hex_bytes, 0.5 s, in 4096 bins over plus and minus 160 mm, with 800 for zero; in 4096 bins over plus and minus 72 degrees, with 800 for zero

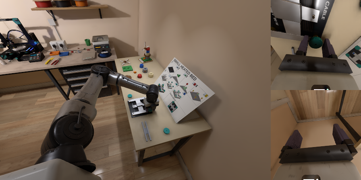R 218 523 -141, 0 100 0, -30 0 95, 94. L 107 620 433, 1 100 0, 96 -1 28, 44. Base. Head 73 45. Camera 1460, 0 70 71, 100 0 0

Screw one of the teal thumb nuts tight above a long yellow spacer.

80080080080080080000080180380380280018188A800800800800800
